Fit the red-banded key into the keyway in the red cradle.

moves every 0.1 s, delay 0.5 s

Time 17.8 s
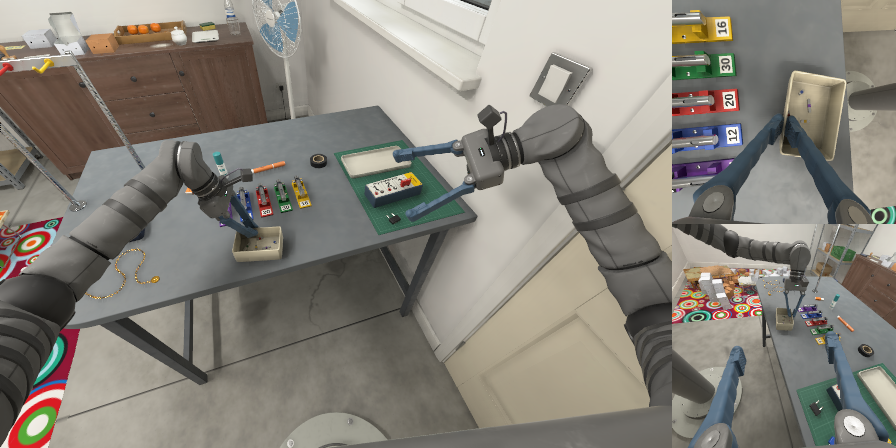C549 R530590353411545505491472596124e620599283 L441647369536593503508500400002e387593290

L500490496515500502500e484515475
L500487493521500502500
L500486492522500502500
L501486491522500501500
L501487491521500501500
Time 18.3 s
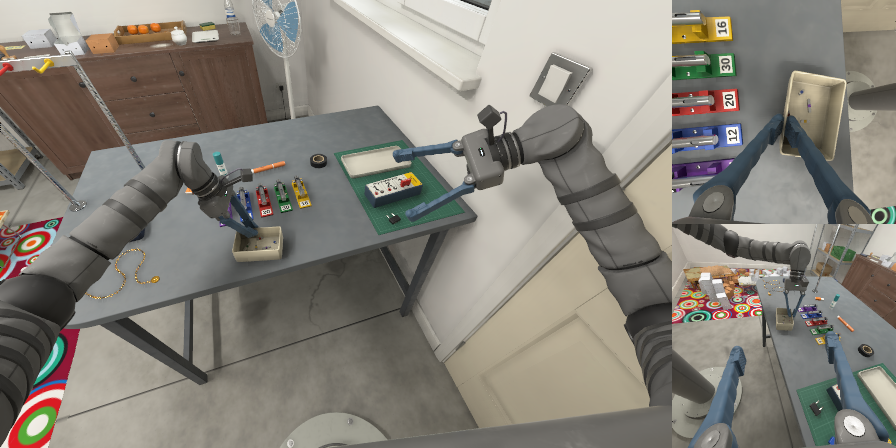C549 R530590353411545505491473596124e620599283 L441647369536593503508500400002e387594289

L501491493514501501500
L501495497507501500500
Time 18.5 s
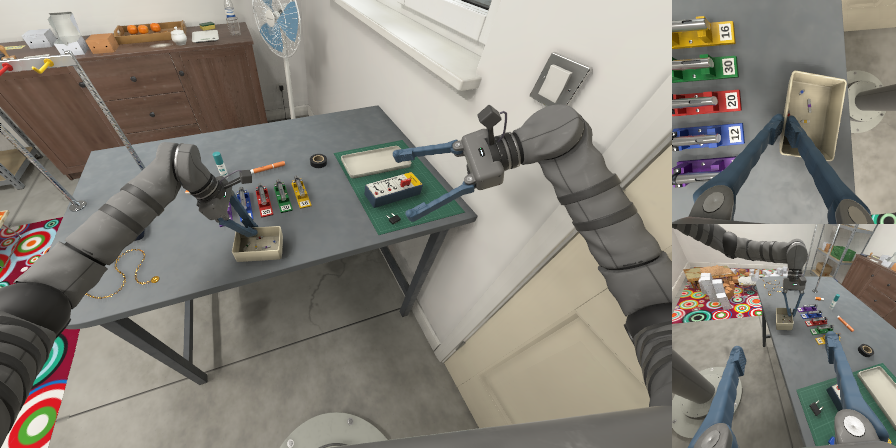C549 R530590353411545505491472596124e620599283 L441645368534593514508512401002e383598283

L500498500
hold
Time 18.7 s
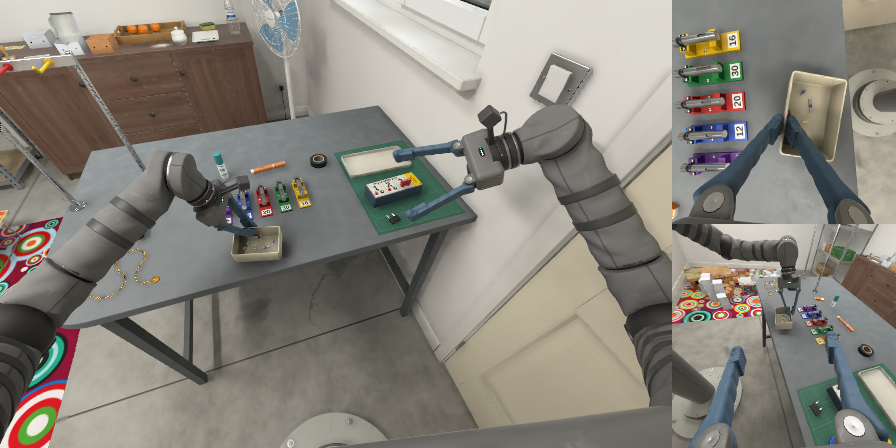C549 R530590353411545505491472596124e620599283 L441643367533591527508525404002e379600276

L500500501
L500500502
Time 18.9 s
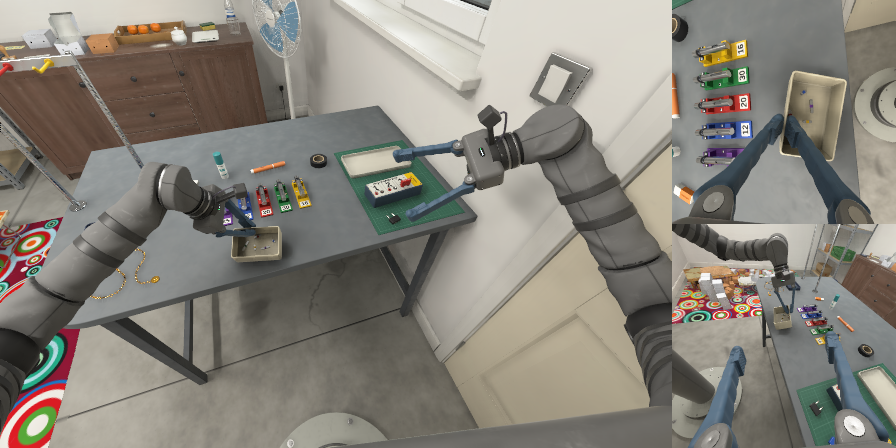C549 R530590353411545505491472596124e620599283 L441641365533587538508538408002e376602270

L500500504
L500501505498500500500
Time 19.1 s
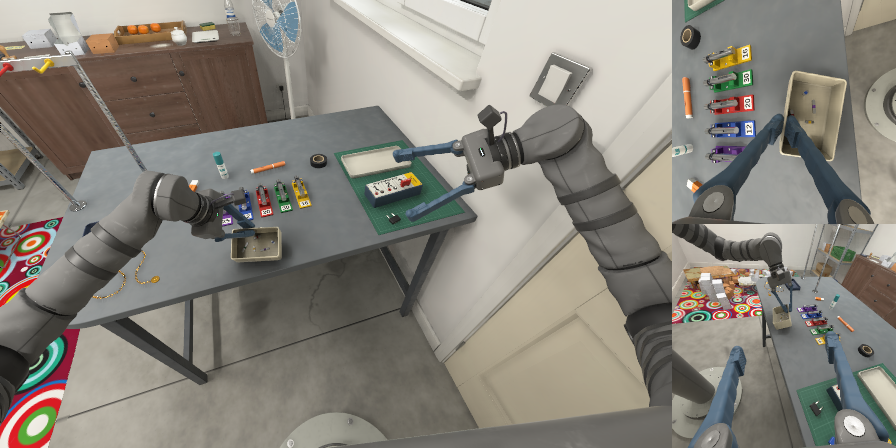C549 R530590353411545505491472596124e620599283 L442640365533585541507541409002e376603270

L499505508492500500500
L499509511485500499500
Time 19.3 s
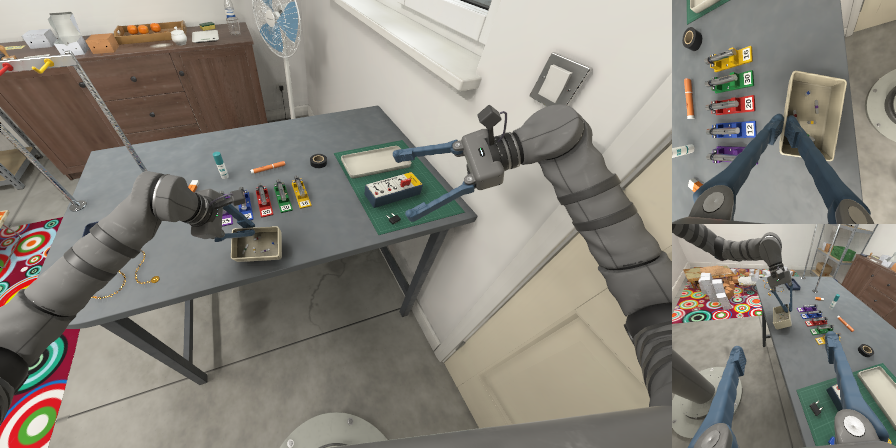C549 R530590353411545505491472596124e620599283 L441640365533585541507541409002e376603269

L499512513480500499500
L499513513478500498500
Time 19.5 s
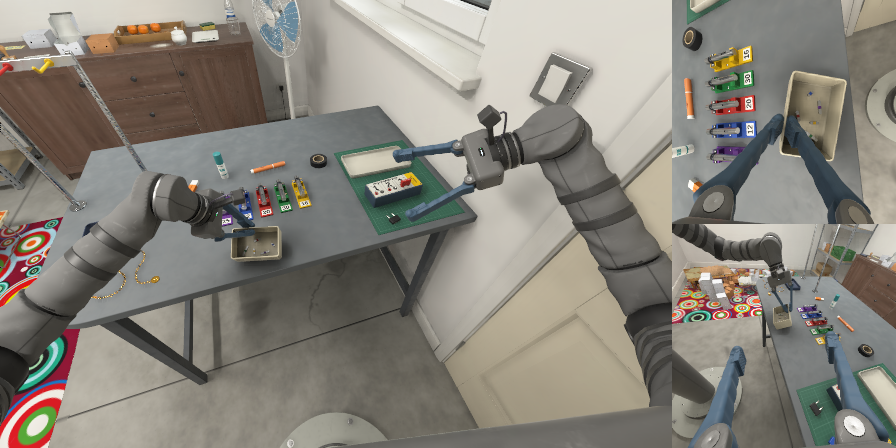C549 R530590353411545505491472596124e620599283 L441640365533585541507541409002e376603270

L499513511478500499500
L499512508479500499500e527484535
